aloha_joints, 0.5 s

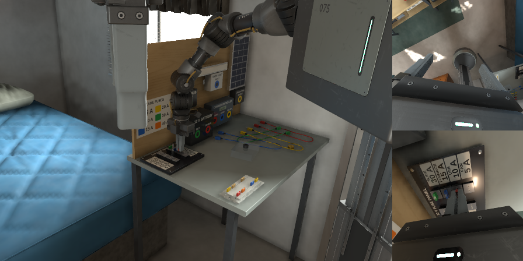R joints 53 74 -110 76 -34 2 58, 298 -647 847, 0 0 -100, -60 80 0, 4. L joints 137 23 -133 84 -74 44 141, 564 290 1370, 0 0 -100, 0 -100 0, 110. Torso joints 927. Base. Camera 581 582 1453, -25 -89 -38, -97 25 5
[2.388, 0.402, -2.329, 1.472, -1.295, 0.768, 2.457, 1.00, 0.918, 1.298, -1.914, 1.329, -0.585, 0.038, 1.017, 0.03, 0.927, 0.000, 0.000, 0.000]

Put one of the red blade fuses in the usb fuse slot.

[2.384, 0.388, -2.329, 1.460, -1.297, 0.773, 2.457, 1.00, 0.866, 1.242, -1.917, 1.241, -0.537, 0.076, 1.017, 0.00, 0.927, 0.000, 0.000, 0.000]
